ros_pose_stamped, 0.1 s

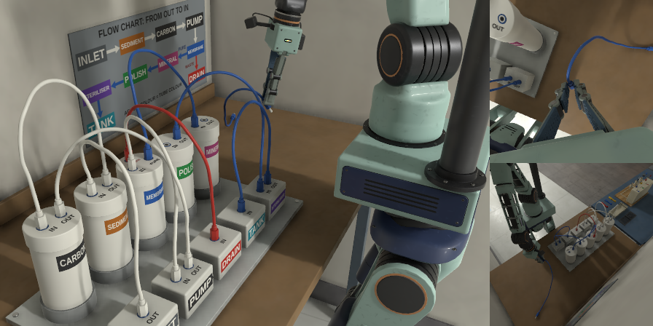R 399 -174 190, 15 13 -98, 64 -77 0, 14. Base. Camera -118 866 626, 43 -77 -48, -87 -49 1
pose: {position: {x: 0.3989, y: -0.1735, z: 0.1901}, orientation: {x: -0.935, y: -0.340, z: -0.091, w: 0.035}}
gripper: {position: 0.0140}
base: {forward: 0.0000, left: 0.0000, turn_left: 0.000}

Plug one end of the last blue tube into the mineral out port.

pose: {position: {x: 0.4224, y: -0.1197, z: 0.2091}, orientation: {x: -0.906, y: -0.382, z: -0.163, w: 0.076}}
gripper: {position: 0.0001}
base: {forward: -0.0001, left: 0.0002, turn_left: 0.000}
